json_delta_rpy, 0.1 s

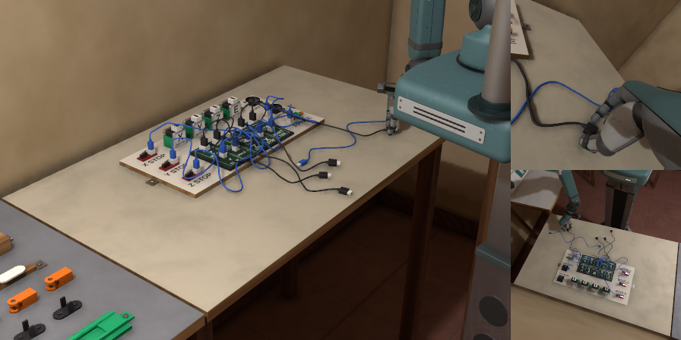R 464 -216 15, 11 11 -99, 74 -68 1, 14, tips 15 27 125, 15 67 126, 7 43 74. Base. Camera -654 1175 867, 67 -56 -49, -64 -76 -1

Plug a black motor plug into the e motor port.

{"arm": {"grip": 0.13, "thumb": {"thumb_x": 0.0, "thumb_y": 2.9, "thumb_z": -0.1}, "index": {"index_x": 0.5, "index_y": -3.4, "index_z": -0.3}}}
